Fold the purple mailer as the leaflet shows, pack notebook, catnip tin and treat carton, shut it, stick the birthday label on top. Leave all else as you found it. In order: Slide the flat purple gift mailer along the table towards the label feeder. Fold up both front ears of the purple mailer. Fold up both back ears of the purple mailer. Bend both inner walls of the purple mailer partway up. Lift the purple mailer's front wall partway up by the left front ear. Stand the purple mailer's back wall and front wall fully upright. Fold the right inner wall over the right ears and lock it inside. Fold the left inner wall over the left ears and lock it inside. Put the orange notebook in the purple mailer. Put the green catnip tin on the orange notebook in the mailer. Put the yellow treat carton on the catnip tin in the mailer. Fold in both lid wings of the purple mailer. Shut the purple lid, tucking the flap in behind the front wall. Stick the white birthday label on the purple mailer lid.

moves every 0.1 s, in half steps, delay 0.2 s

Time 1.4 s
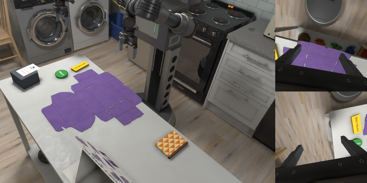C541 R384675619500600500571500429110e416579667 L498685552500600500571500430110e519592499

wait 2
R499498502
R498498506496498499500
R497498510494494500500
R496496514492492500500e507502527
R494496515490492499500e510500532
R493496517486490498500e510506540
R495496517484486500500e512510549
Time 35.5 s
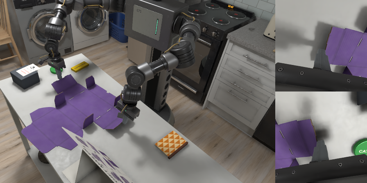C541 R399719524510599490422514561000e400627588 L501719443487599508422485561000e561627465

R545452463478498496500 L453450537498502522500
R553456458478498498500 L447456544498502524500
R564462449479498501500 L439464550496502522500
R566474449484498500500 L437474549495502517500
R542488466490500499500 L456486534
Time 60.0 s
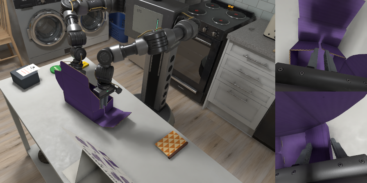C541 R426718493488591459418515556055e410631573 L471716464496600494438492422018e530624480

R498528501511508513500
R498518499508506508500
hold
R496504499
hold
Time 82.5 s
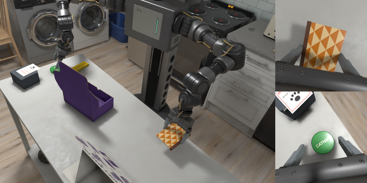C541 R381718558460590483462500592096e389626619 L560712421484598486433500574099e617625467

L400492556500536500500
L400496556502536501500
L399498558502536501500
L400500556500536500500
L399500558499536502500
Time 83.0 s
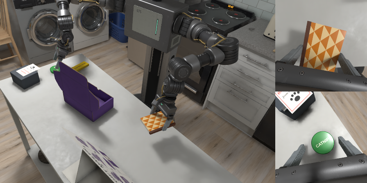C541 R381718558460590483462500593096e389627620 L538704433482598491455500589099e605619464

L400500556499534502500e418490496
L402498556500534500500
L402496556500536500500
L402498556500536500500
L400498556500536500500
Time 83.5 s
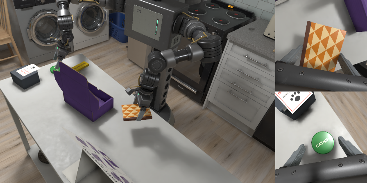C541 R381718558460590483462500592096e389627620 L513704447480598497485500599099e584617463

L400500556500536500500
L400498556499534502500
L401498558499534502500
L401498558500536500500
L402500556500536500500
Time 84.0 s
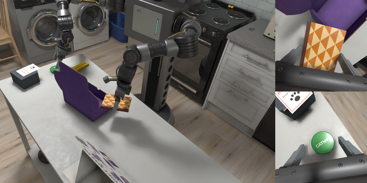C541 R381718558460590483462500593096e389627619 L487704462480598504517500599099e560616467

L402498556500536500500
L404498555499534502500
L407502553499534502500
L421518545500528500500
L439530535500522500500
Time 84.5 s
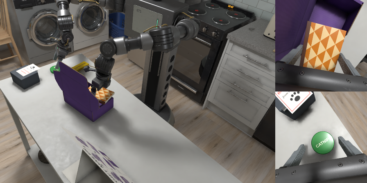C541 R381718558460590483462500593096e389627620 L462704476482598510547500588099e534617479

L466524518499512502500
L488508505499504502500
hold
hold
hold
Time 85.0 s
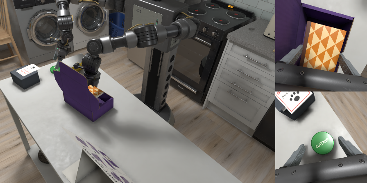C541 R381718558460590483462500592096e389627620 L448708484484598513561500579099e519622489

L500524500
L500550500
L501566498
L501562498
L500560500
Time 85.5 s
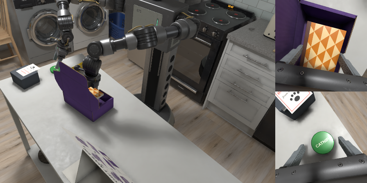C541 R381718559460590483462500592096e389627620 L448713484484598513561500579099e519625489

L500554500
L500542500
L501530498
L500514500
hold
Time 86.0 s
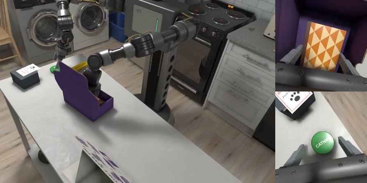C541 R381718558460590483462500592096e389627620 L448728484484598513561500579099e517636491

hold
hold
hold
L500500500500502500510
hold
L502500501500500500500
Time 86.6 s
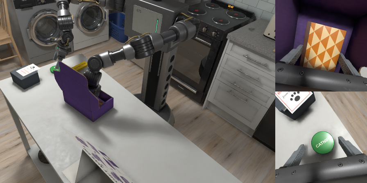C541 R381718558460590483462500592096e389627620 L448730484484598513561500579099e517637491

hold
R500500500
hold
L500492500
L500478500
L500452500
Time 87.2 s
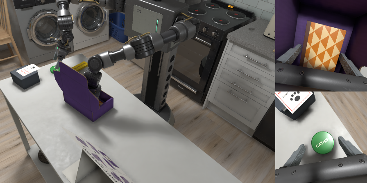C541 R381718558460590483462500592096e389627620 L448730484484598513561500579109e517637491

L499426502
L500406500
L500400500
L520416495501492498500
L556450486501478496500
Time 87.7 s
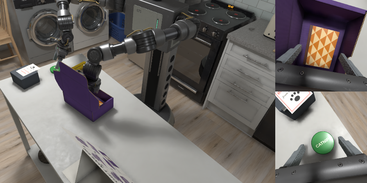C541 R381718558460590483462500592096e389627620 L448716484483598513561500579109e518627490

L583476477502466494500
L592484473502462494500
L592484475502462494500e582478450
L591484477502464494500
L589484477502464494500
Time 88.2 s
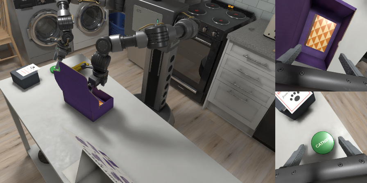C541 R381718559460590483462500592096e389627620 L460703480484598510547498588109e533617479

L589486477502464494500
L592484475502462494500
L594484476502462494500
L592484475502462494500
L589484477502464492500
